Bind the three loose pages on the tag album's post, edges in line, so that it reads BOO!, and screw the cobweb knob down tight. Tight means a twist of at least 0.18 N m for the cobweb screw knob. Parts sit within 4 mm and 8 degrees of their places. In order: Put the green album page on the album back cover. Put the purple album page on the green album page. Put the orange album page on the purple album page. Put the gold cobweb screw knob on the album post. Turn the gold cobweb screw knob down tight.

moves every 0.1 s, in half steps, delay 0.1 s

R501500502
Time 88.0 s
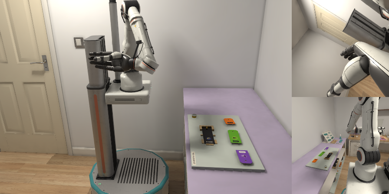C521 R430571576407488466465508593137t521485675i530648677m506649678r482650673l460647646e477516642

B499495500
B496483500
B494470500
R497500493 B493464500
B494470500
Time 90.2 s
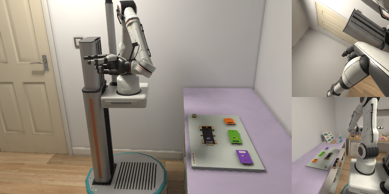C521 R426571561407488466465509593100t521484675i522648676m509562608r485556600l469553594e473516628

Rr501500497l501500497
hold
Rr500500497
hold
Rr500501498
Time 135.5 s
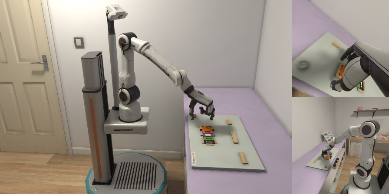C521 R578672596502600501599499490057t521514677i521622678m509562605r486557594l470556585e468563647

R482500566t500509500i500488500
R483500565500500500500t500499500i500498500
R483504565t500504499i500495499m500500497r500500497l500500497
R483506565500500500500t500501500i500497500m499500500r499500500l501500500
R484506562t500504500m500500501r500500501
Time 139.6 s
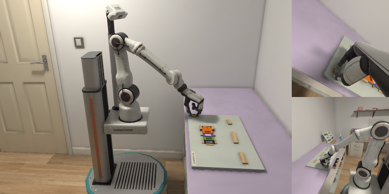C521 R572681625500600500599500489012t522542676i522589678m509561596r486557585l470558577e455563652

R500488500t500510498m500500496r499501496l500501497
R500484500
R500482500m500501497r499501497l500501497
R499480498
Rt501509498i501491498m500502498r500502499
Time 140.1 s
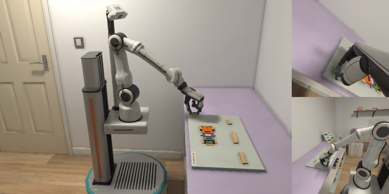C521 R572678625500600500599500489012t521543676i522590678m510562591r486558581l469559573e453564652

R500496500
R500500500
Rr500502499
R500498497
R503496485
R509492467
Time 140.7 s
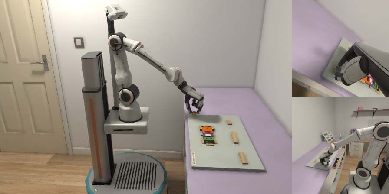C521 R572676625500600500599500489013t521543676i522590678m510564589r486561579l469559572e452564653

R514488445
R520486427
R524486416
R525488410
R524492409
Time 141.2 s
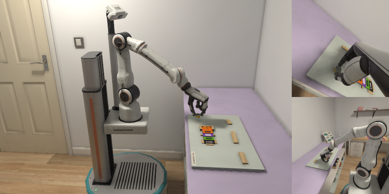C521 R576674612500600501599500490013t522543676i522590678m510564589r486561579l469559572e462563650

R523498411
R523504417
R520506427
R513504446
R508502465
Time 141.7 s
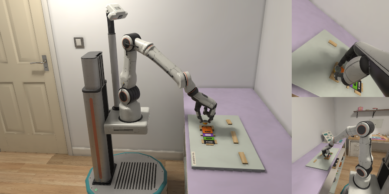C521 R583673586500600501599500490013t522543676i522590678m510564589r486561579l469559572e476564640

R503500485
hold
hold
hold
hold
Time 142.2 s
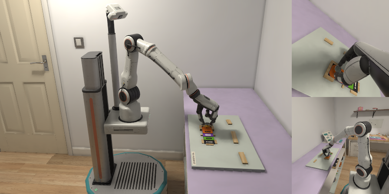C521 R584674581500600500599500489013t522543676i522590678m510564589r486561579l469559572e479564638

hold
R498498501
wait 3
R498502501
R498506501
R500510500
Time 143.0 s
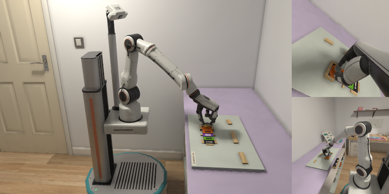C521 R584674581500600500599500489013t522543676i522590678m510564589r486561579l469559572e478564638

R500508500
R498508501
R498506501
hold
hold
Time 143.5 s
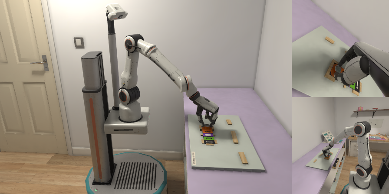C521 R584677581500600500599500489013t521543676i522590678m510564589r486561579l469559572e479565637

Rt500505499i500495499m500500501r500500501l500500501
Rt500498500i500502500m500500502r500499502l500499502
Rt500495500i501505500m500499504r500499503l501499503
Rt495496500i505504500m500500504r500499503l501499503
Rt487500500i512500500m500500504r500500503
Rt482507500i517494500m500500503l500500502
Rt483510500i516490500r500500502
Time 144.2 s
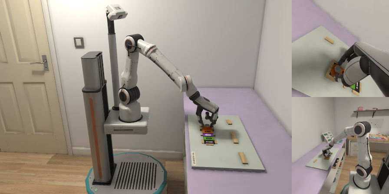C521 R584677581500600500599500489019t519539677i525594678m510563593r486560583l469558575e479565637

Rt492510500i508491500m500500502r500499502l501500502
Rt500509500i500492499
Rt505508499i495492498m500500502
Rt506505500i495494499r500500501
Rt506503500i496496499l500499501
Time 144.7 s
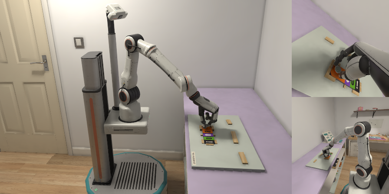C521 R584677581500600500599500489000t503552677i541583678m510563597r486559586l470558578e479565637

Rt507502500i496497499r500500501
Rt509501499i495498498m500500501
Rt510500499i493498498
Rt512501499i492498498
Rt512502499i491498499r500500501
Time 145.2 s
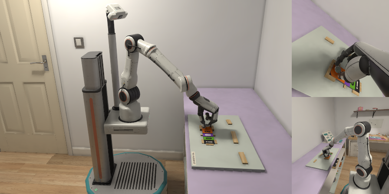C521 R584677581500600500599500489006t507547677i535586678m510563598r486559587l469557579e479565637

Rt512504499i492497499
Rt510505498i493496498
Rt506500500i495501500
Rt504498500i498503500
Rt502496500i499505500
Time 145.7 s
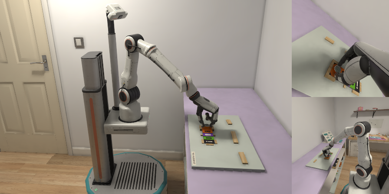C521 R584677581500600500599500489013t519542677i523590678m510563599r486559588l469557579e479565637

Rt499497500i503504500
Rt491500500i509501500
Rt484505500i516495500
Rt482509500i517491500
Rt488510499i511491499
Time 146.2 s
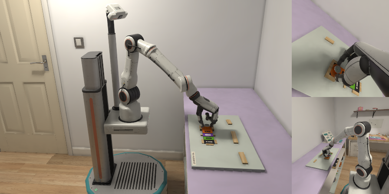C521 R584677581500600500599500489017t512540677i532593678m510563599r486559588l469557579e479565637

Rt497509499i503492499
Rt504508499i497492499
Rt506507500i495493499
Rt505503500
Rt506502500i496496499
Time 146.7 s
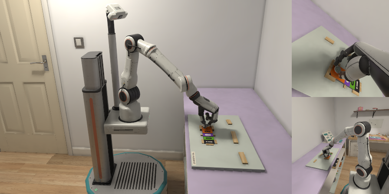C521 R584677581500600500599500489000t503552676i540582678m510563599r486559588l469557579e479565637

Rt507501500i495497499
Rt509500499i493498498
Rt511500499i492499498
Rt512501499i491498498
Rt512503499i491497498
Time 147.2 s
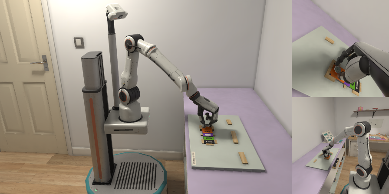C521 R584677581500600500599500489007t508547676i534587678m510563599r486559588l469557579e479565637

Rt511504499i492496499
Rt510506498
Rt505499500i497502500
Rt503496500i499505500
Rt500496500i500505500
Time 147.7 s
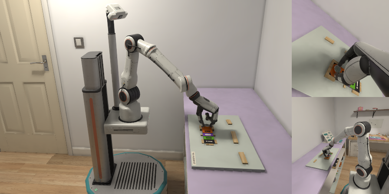C521 R584677581500600500599500489013t520542677i522590678m510563599r486559588l469557579e479565637

Rt494498500i506503500
Rt486503500i513498500
Rt482508500i518493500
Rt485510500i515491500
Rt493509499i506491499
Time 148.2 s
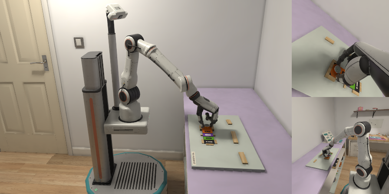C521 R584677581500600500599500489015t508542677i535592678m510563599r486559588l469557579e479565637

Rt501508499i498492498
Rt506508499i495492498
Rt507504500
Ri497496499
Rt507501500i496497499
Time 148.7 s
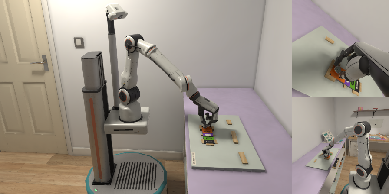C521 R584677581500600500599500489000t503552676i540583678m510563599r486559588l469557579e479565637

Rt508500500i494498499
Rt510500500i492499499
R498500501t512500499i491498498
Rt513501499i491497498
Rt512503498i492496498
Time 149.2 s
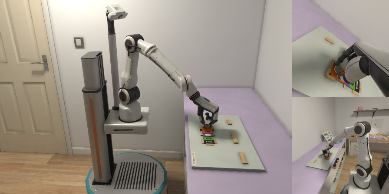C521 R584677581501600500599500489008t509546677i532588678m510563599r486559588l469557579e479565637

Rt511505499i494495499
Rt506500500i496501500
Rt504497500i499504500
Rt502496500i500505500
Rt498497500i504504500
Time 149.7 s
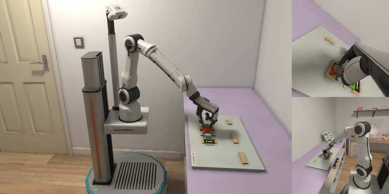C521 R584677581500600500599500489015t520541677i522591678m510563599r486559588l469557579e479565637

Rt489501500i510500500
Rt483506500i516495500
Rt482510500i516491500
Rt490510500i510491500
Rt498509499i501492499
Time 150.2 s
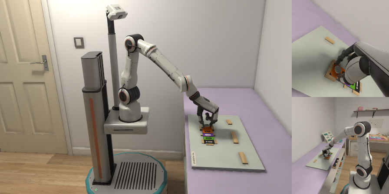C521 R584677581500600500599500489014t507542677i536591678m510563599r486559588l469557579e479565637

Rt505508499i496492498
Rt506507499i495493498
Rt506503500i496495499
Rt507502500i496497499
Rt508500500i495498499
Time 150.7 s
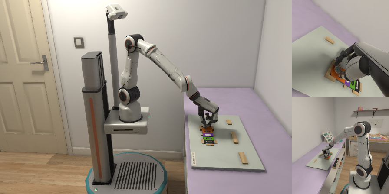C521 R584677581500600500599500489000t503552676i540582678m510563599r486559588l469557579e479565637

Rt509500499i493498498
Rt511500499i492498498
Rt512501499i491498498
Rt513503499i492497498
Rt512505499i493496499
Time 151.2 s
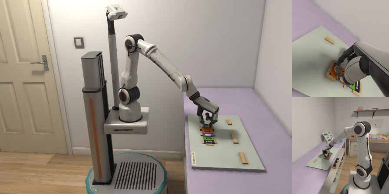C521 R584677581500600500599500489010t511545676i530588678m510563599r486559588l469557579e480565637

Ri495495499
Rt505498500i497502500
Rt502496500i499505500
Rt500496500i502505500
Rt493499500i508502500
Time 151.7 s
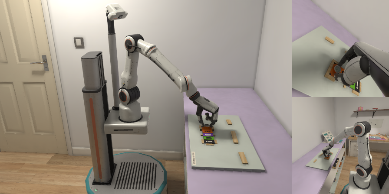C521 R584677581500600500599500489016t521540677i522591678m510563599r486559588l469557579e479565637

Rt485504500i514497500
Rt481509500i517492500
Rt487510500i513491500
Rt495509499i505491499
Rt503508499i498492499
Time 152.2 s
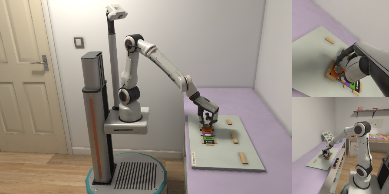C521 R584677581500600500599500489008t502546677i541587678m510563599r486559588l469557579e479565637

Rt506508499i495492498
Rt506504500i496495499
Rt506502500i496496499
Rt507501500i495497499
Rt509500499i494498498
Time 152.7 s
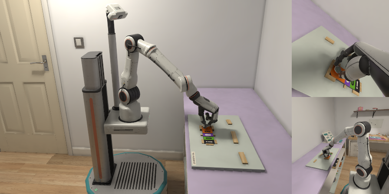C521 R584677581500600500599500489000t503552676i539583678m510563599r486559588l469557579e479565637

Rt510500499i492499498
Rt512501499i491498498
Rt512502499i491497498
Rt512504499i493496499
Rt510505499i494495499
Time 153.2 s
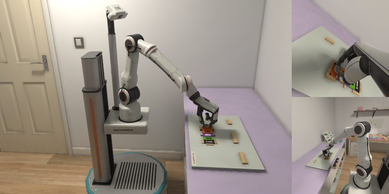C521 R584677581500600500599500489011t513544677i528589678m510563599r486559588l469557579e480565637

Rt506499500i497501500
Rt504497500i499504500
Rt502496500i500505500
Rt496498500i505503500
Rt488502500i512499500
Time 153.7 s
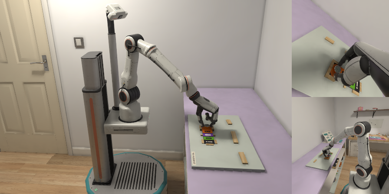C521 R584677581500600500599500489016t521540677i522592678m510563599r486559588l469557579e479565637

Rt482507500i517494500
Rt483510500i515491500
Rt491509499i508491499
Rt500509499i500492499
Rt506508499i496492498
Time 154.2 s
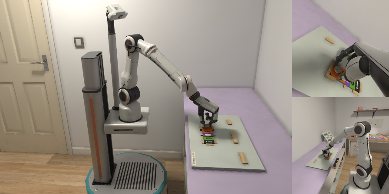C521 R584677581500600500599500489008t501546677i541587678m510563599r486559588l469557579e479565637

Rt507505500i495495499
Rt506503500
Rt506501500i495497499
Rt508501500i495498499
Rt510500499i493498498
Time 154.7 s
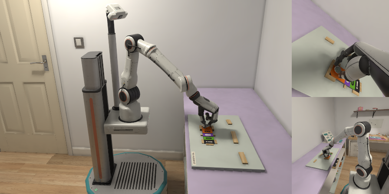C521 R584677581500600500599500489001t504551676i539583678m510563599r486559588l469557579e479565637

Rt511501499i492498498
Rt512502499i491498498
Rt512503499i492497499
Rt511505499i493496499
Rt507499500i495501500
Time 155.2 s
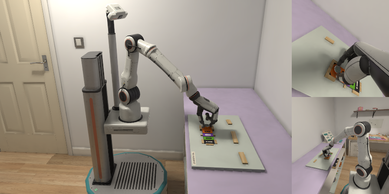C521 R584677581500600500599500489011t515544677i527589678m510563599r486559588l469557579e480565637

Rt504498500i498503500
Rt502496500i499505500
Rt499497500i503504500
Rt491500500i509501500
Rt484505500i516496500
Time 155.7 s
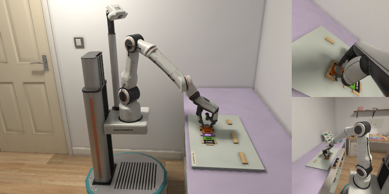C521 R584677581500600500599500489018t520539677i523594678m510563599r486559588l469557579e479565637

Rt482509499i517491499
Rt488510499i511491499
Rt497509499i503492499
Rt504508500i497492500
Rt506507500i495493499
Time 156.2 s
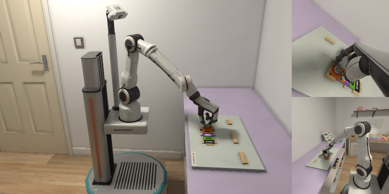C521 R584677581500600500599500489004t501549676i542584677m510563599r486559588l469557579e479565637

Rt506503500i496495499
Rt506502500i496496499
Rt507501500i495498499
Rt509500499i493498498
Rt511500499i492499498
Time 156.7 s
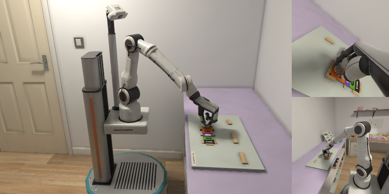C521 R584677581501600500599500489002t504550676i538584679m510563599r486559588l469557579e479565637

Rt512501499i491498498
Rt513503499i492497498
Rt512504499i493496499
Ri495495499
Rt505499500i497502500
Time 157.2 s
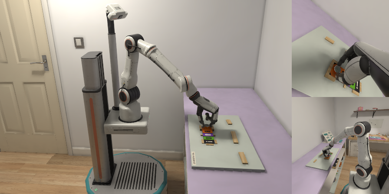C521 R584677581500600500599500489012t517543677i525589678m510563599r486559588l469557579e479565637

Rt503496500i499505500
Rt501496500
R500500500t495498500i506503500
Rt486503500i513498500
Rt481508500i517493500
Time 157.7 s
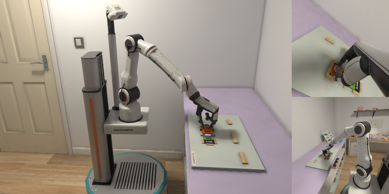C521 R584677581500600500599500489019t520539677i524594678m510563599r486559588l469557579e480565637

Rt484510499i514491499
Rt493509499i506491499
R498498501t501508499i499492499
Rt506508500i495492499
Rt507505500
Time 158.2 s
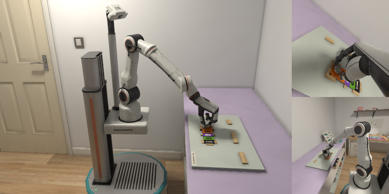C521 R584677581500600500599500489002t501550676i541583678m510563599r486559588l469557579e480565637

Rt506503500i496496499
Rt507501500i496497499
Rt508500500i494498499
Rt510500499i493498498
Rt512501499i492498498
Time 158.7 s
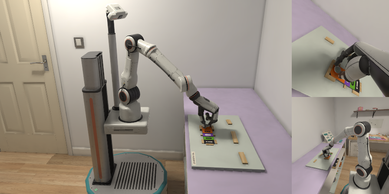C521 R584677581501600500599500489003t505549677i537585679m510563599r486559588l469557579e480565637

Rt513502499i492498498
Rt512503499i492497498
Rt511505499i494495499
Rt507499500i496501500
Rt504497500i498504500
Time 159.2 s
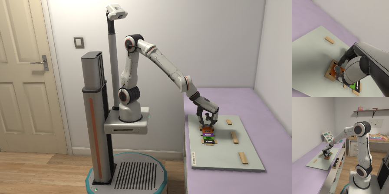C521 R584677581500600500599500489013t517543677i524589678m510563599r486559588l469557579e480565637

Rt502496500i499505500
Rt497498500i503504500
Rt489501500i510500500
Rt483506500i517494500
Rt483509500i517491500
